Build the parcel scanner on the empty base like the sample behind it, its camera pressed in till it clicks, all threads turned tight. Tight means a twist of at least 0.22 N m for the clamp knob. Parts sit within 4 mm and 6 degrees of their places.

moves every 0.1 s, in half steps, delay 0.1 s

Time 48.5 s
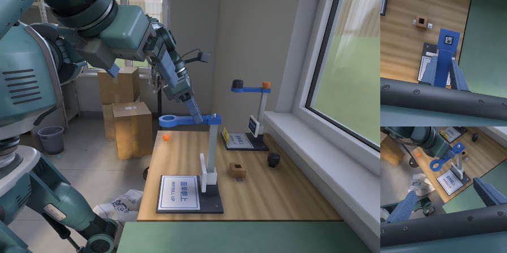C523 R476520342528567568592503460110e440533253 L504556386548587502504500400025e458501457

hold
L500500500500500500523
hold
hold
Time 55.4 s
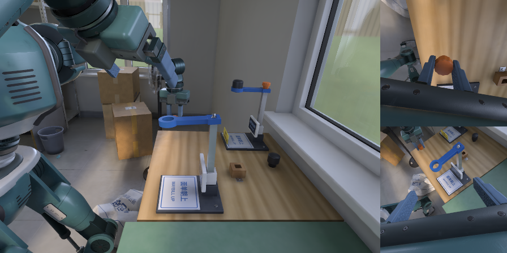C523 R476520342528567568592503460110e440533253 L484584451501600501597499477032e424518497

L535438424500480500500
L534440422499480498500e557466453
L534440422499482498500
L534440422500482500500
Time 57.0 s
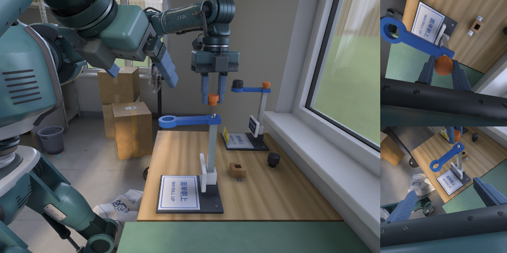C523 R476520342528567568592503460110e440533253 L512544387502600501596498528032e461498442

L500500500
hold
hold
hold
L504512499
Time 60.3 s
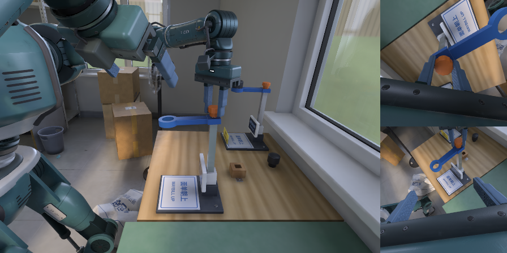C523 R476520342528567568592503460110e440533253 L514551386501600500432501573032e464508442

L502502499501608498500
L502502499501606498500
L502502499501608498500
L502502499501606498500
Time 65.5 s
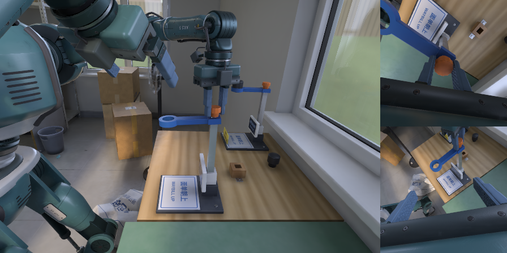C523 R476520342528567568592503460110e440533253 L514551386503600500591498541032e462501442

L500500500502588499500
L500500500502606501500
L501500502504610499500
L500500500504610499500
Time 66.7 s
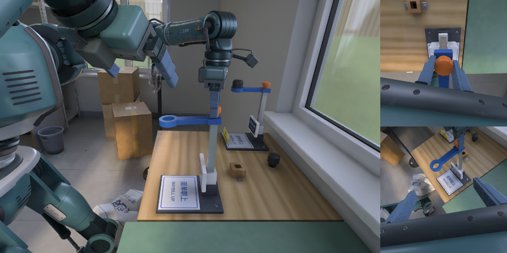C523 R476520342528567568592503460110e440533253 L514552386502600500469500405032e463506442

L500500500504612499500
L500500500504610499500
L500500500503610497500
L502500501503610497500
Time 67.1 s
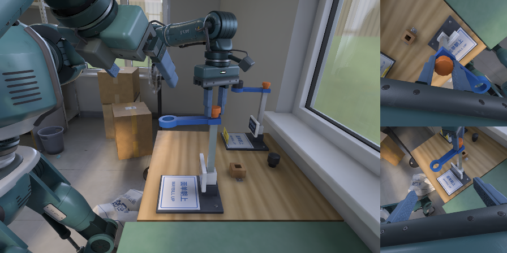C523 R476520342528567568592503460110e440533253 L514552386502600500409501459032e463507442

L502500501503610497500
L502500499503612497500
L502500499503610497500
L502500499501610498500
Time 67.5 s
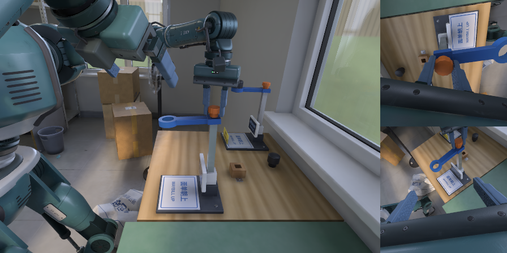C523 R476520342528567568592503460110e440533253 L514552386501600500409501541032e464508442

L502500499501610498500
L502500499501610498500
L502500499501610498500
L502500499501610498500
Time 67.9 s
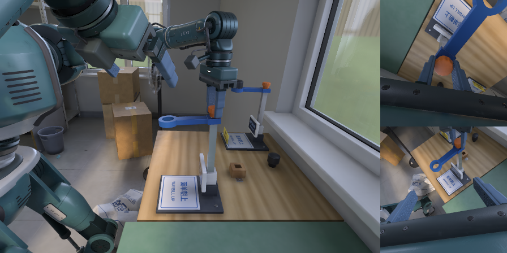C523 R476520342528567568592503460110e440533253 L514552386501600500468500595032e464509442

L501500498501610498500
L499500498501610498500
L500500500500602500500
L500500500500566500500
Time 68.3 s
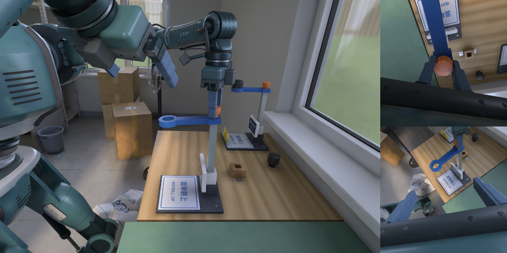C523 R476520342528567568592503460110e440533253 L514552386502600500548498588032e464510442

L500500500500524500500
hold
hold
L499500498500500500510
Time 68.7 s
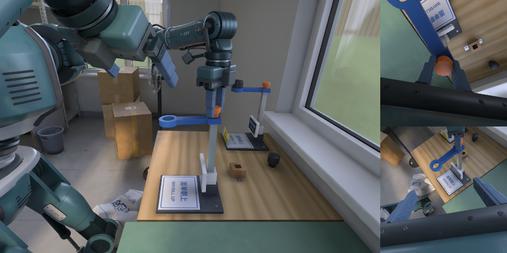C523 R476520342528567568592503460110e440533253 L514552386502600500564498577032e464510442

L499500498500500500508
hold
hold
L501500502498492501500
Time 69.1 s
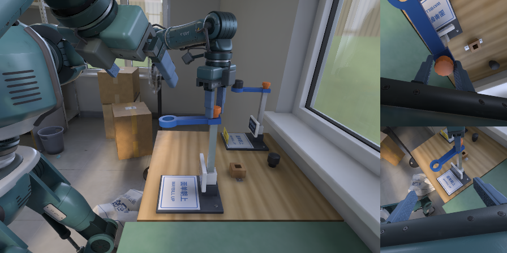C523 R476520342528567568592503460110e440533253 L514552386502600500564498577040e464510442

L501500502498454501500
L500500500498412501500
L499500498498394501500
L500500500496390499500e501492502
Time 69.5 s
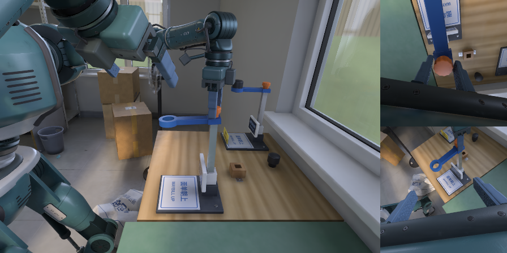C523 R476520342528567568592503460110e440533253 L514552386502600500525500597040e464510442

L500500500496390499500
L500500500496390501500
L500500500496390501500
L500500500498390501500
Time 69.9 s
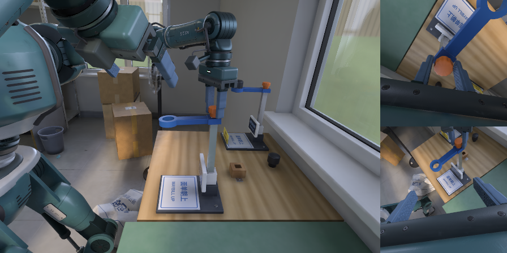C523 R476520342528567568592503460110e440533253 L514552386502600499445502584040e464509442

L500500500498390501500
L500500500496388501500
L500500500496390501500
L498500501496390501500
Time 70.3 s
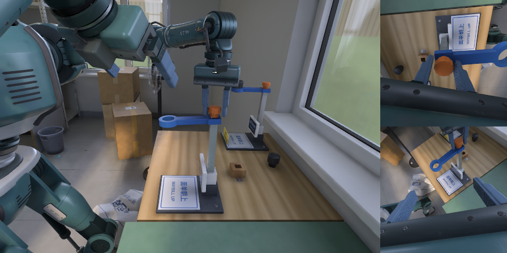C523 R476520342528567568592503460110e440533253 L514552386502600500401503515040e464508442

L498500501498390501500
L500500500498388501500
L500500500496390501500e498490501
L500500500496390499500
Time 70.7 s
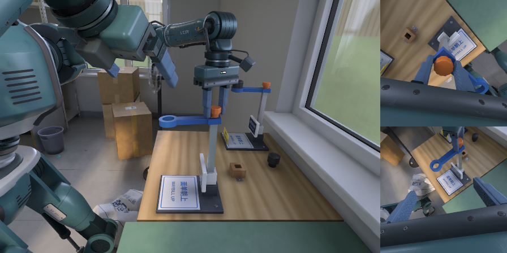C523 R476520342528567568592503460110e440533253 L514552386502600500422502437040e464507442

L500500500498390499500
L500500500498390501500
L500500500496390501500
L500500500496390501500
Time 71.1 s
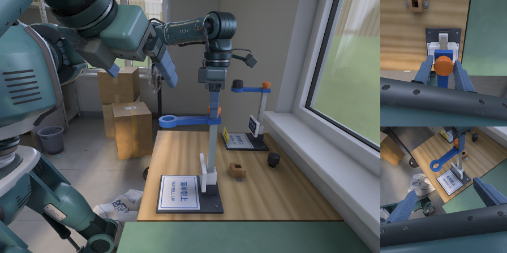C523 R476520342528567568592503460110e440533253 L514552386503600500494500400040e463506442

L500500500496390501500
L500500500496390501500
L500500500498390501500
L500500500498390501500
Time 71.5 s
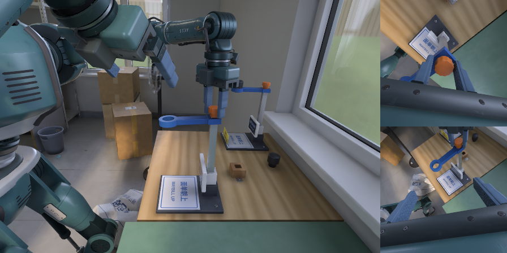C523 R476520342528567568592503460110e440533253 L514552386503600499570498428040e463505443

L499500498496390501500
L500500500496390501500
L501500502498390501500
L500500500498398501500
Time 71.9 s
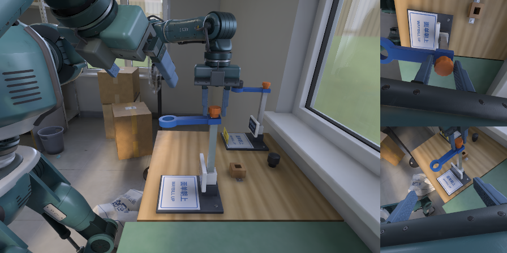C523 R476520342528567568592503460110e440533253 L514552386503600500600497503040e463503442

L499500498498434501500
L500500500
hold
L500500500500500500460
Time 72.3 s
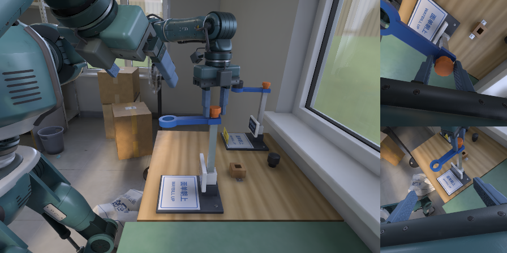C523 R476520342528567568592503460110e440533253 L514552386503600500591498541040e463502442

hold
hold
hold
L500500500500508500500
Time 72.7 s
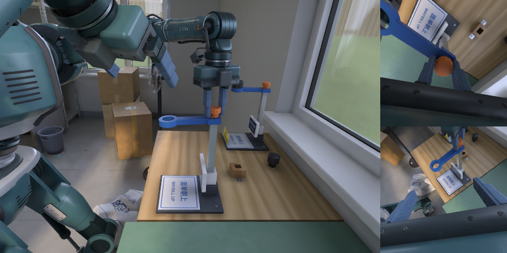C523 R476520342528567568592503460110e440533253 L514552386503600500591498542032e463502442

L500500500500546500500
L500500500502588499500
L500500500502608499500
L500500500504610499500
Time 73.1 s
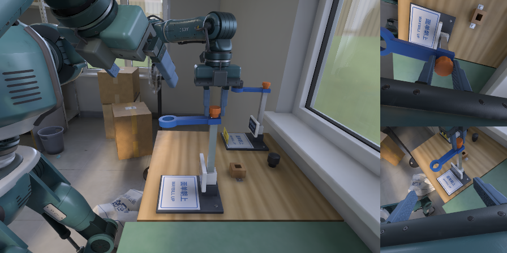C523 R476520342528567568592503460110e440533253 L514552386502600500600498498032e463503442

L500500500504610499500
L500500500504612499500
L500500500504610499500
L500500500504610499500
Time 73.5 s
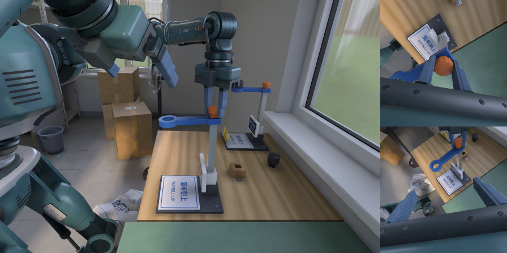C523 R476520342528567568592503460110e440533253 L514552386502600500566498425032e463505442

L502500499502610499500
L502500499502610499500
L500500500503610497500
L500500500501610498500
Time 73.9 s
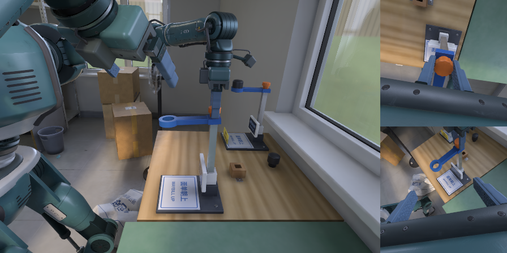C523 R476520342528567568592503460110e440533253 L514552386502600500489500401032e463506442

L501500502502610499500
L500500500504610499500
L500500500503612497500
L502500499503612497500
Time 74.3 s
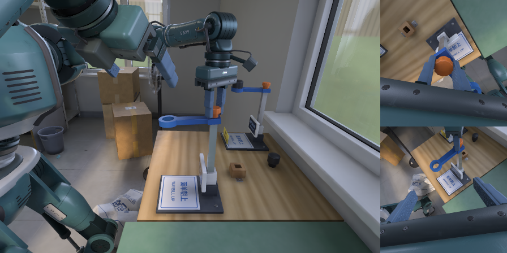C523 R476520342528567568592503460110e440533253 L514552386502600500419501441032e464507442

L502500501503610497500
L502500499503610497500
L502500499503610497500
L502500499501610498500
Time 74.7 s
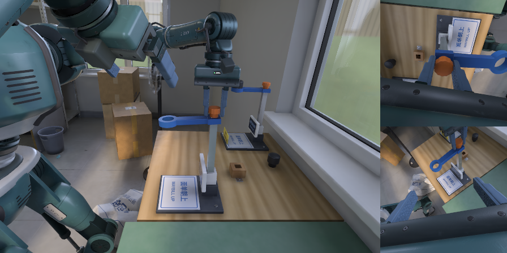C523 R476520342528567568592503460110e440533253 L514552386501600500402501520032e464508442

L502500499501610498500
L502500499501612498500
L502500499501612498500
L502500499501610498500
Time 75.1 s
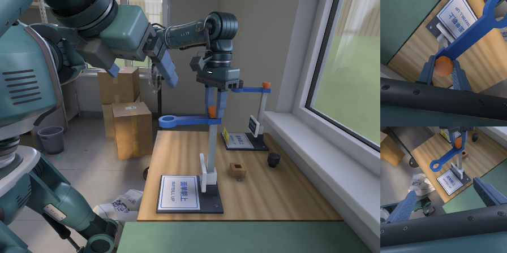C523 R476520342528567568592503460110e440533253 L514552386501600500449500586032e464509442

L502500499501610498500
L500500500501610498500
L500500500501612498500
L500500500502604499500
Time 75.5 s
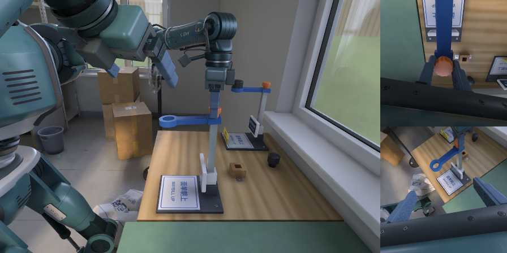C523 R476520342528567568592503460110e440533253 L514552386502600500530499595032e464510442

L500500500500564500500
L499500498500522500500
hold
hold
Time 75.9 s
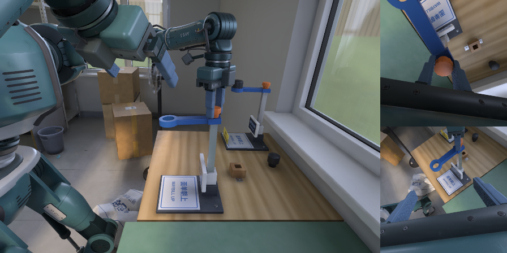C523 R476520342528567568592503460110e440533253 L514552386502600500564498577032e464510442

hold
hold
L500500500500500500510
L500500500500500500508
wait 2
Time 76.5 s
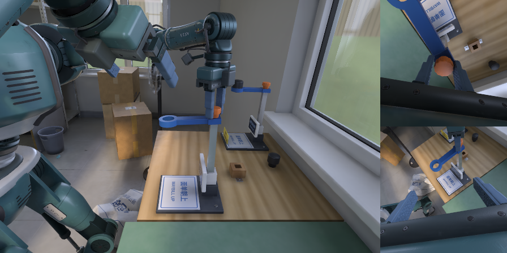C523 R476520342528567568592503460110e440533253 L514552386503600500564498577040e464510442

L500500500498476501500
L500500500498432501500
L500500500496400501500e499492502
L500500500496392501500
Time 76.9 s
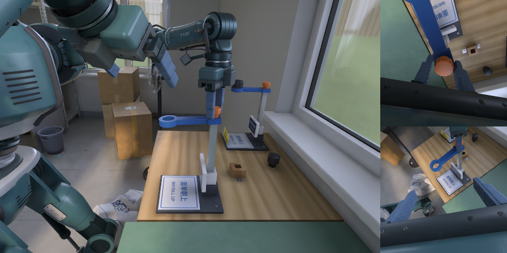C523 R476520342528567568592503460110e440533253 L514552386502600500544499590040e464510442

L501500502498390501500
L500500500498388501500
L499498498496388499500
L500498500496390499500
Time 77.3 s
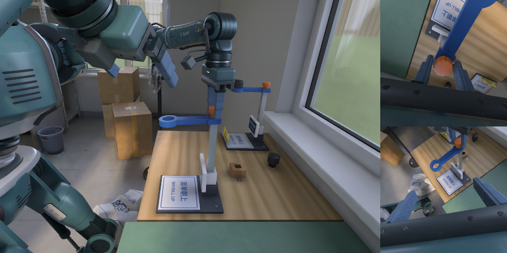C523 R476520342528567568592503460110e440533253 L514552386502600500463501593040e464509442

L501500502496392501500
L500502500496390501500
L500500500498390501500
L500500500498390501500
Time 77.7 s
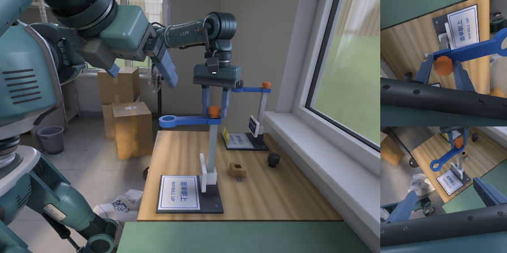C523 R476520342528567568592503460110e440533253 L514552386503600499406503535040e464508443

L500500500496390501500
L500500500496390501500
L500500500496392501500
L499500498496390501500e499492498
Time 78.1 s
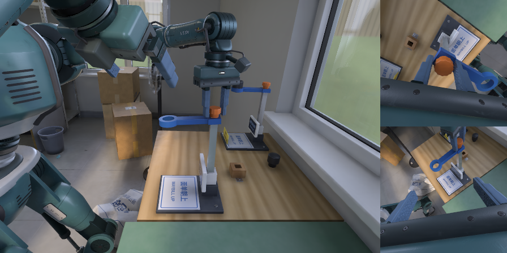C523 R476520342528567568592503460110e440533253 L514552386502600500411502455040e464508443

L500500500498390501500
L500500500498390501500
L500500500496390501500
L500500500496390501500
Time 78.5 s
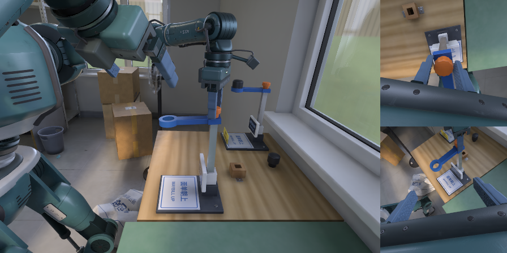C523 R476520342528567568592503460110e440533253 L514552386502600500473500404040e463506442

L500500500498390501500
L500500500498390501500
L500500500498390501500
L500500500498390501500
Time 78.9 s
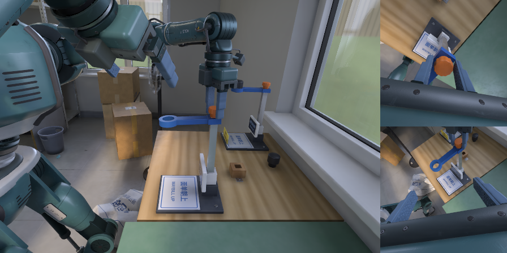C523 R476520342528567568592503460110e440533253 L514552386502600500554498416040e463505442

L500500500496390501500
L500500500496390501500e496486501
L500500500498390501500
L500500500498390501500
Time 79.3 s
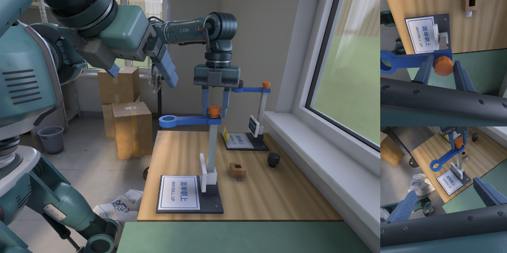C523 R476520342528567568592503460110e440533253 L514552386502600499598498482040e463503442

L500500500498414501500
L498500501498458501500
hold
L500500500
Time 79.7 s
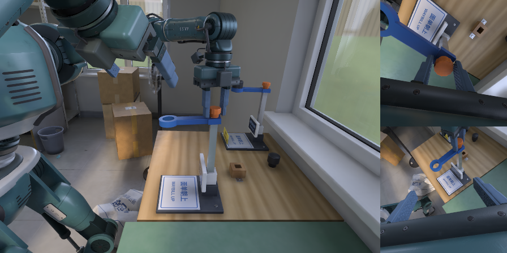C523 R476520342528567568592503460110e440533253 L514552386502600500591498541040e462502442

L500500500500500500460
hold
hold
hold
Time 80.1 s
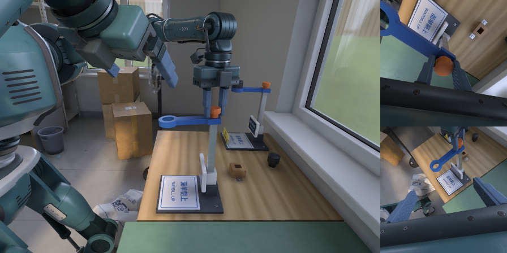C523 R476520342528567568592503460110e440533253 L514552386502600499591498541033e462502442

hold
hold
L500500500502524499500
L500500500502568499500
L501500502504600499500
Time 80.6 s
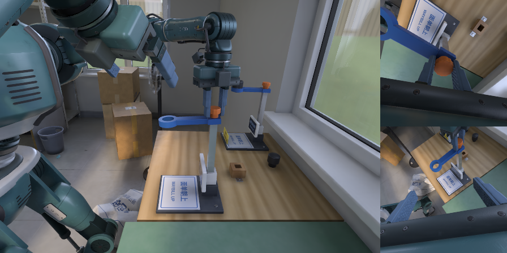C523 R476520342528567568592503460110e440533253 L514552386502600500596498527032e462502442

L502500501504610499500
L502500499504612499500
L502500499503610497500
L500500500501610498500
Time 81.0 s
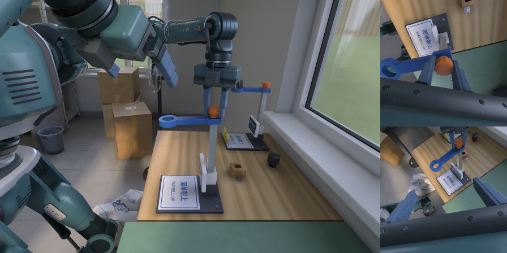C523 R476520342528567568592503460110e440533253 L514552386502600500586499448032e463504442

L500500500501610498500
L502500499501610498500
L502500499501612498500
L501500498501610498500
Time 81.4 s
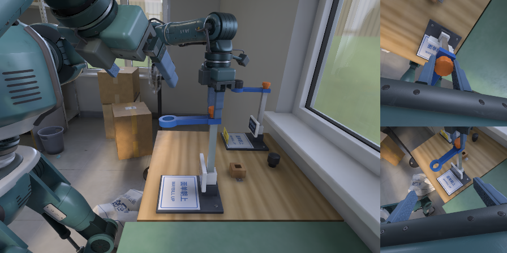C523 R476520342528567568592503460110e440533253 L514552386502600500520500402032e463505442

L499500498501610498500
L500500500502610499500
L500500500502612499500
L500500500502610499500
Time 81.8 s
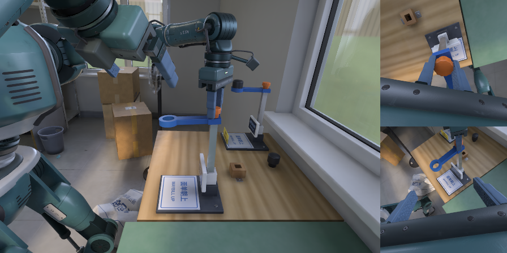C523 R476520342528567568592503460110e440533253 L514552386502600500441501420032e463507442

L500500500502610499500
L500500500504610499500
L500500500503610497500
L500500500503610497500
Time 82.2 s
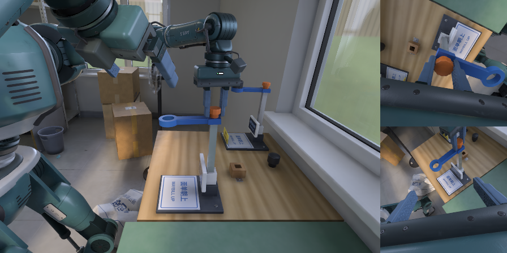C523 R476520342528567568592503460110e440533253 L514552386502600500401502490032e464508442

L502500499504610499500
L502500499503612497500
L502500499501612498500
L502500501501612498500
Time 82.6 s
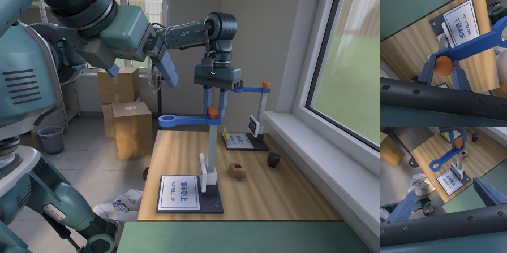C523 R476520342528567568592503460110e440533253 L514552386502600500425501566032e464509442

L502500499501610498500
L502500499501610498500
L501500498501612498500
L499500498501610498500
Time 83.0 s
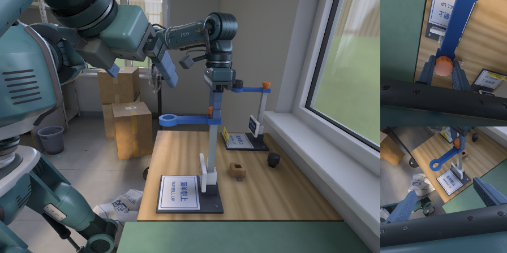C523 R476520342528567568592503460110e440533253 L514552386502600500499500600032e464510442

L499500498501612498500
L500500500502586499500
L500500500500540500500
hold
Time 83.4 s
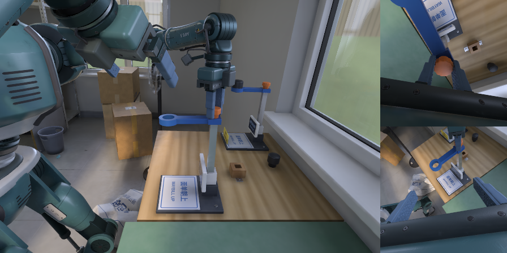C523 R476520342528567568592503460110e440533253 L514552386502600500563499578032e464510442

L500500500500502500500
hold
hold
L500500500500500500510
L500500500500500500509
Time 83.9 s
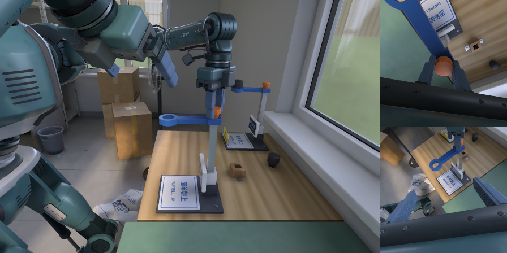C523 R476520342528567568592503460110e440533253 L514552386502600500564499577032e464510442

hold
hold
L500500500500476500500
L500500500498436501500
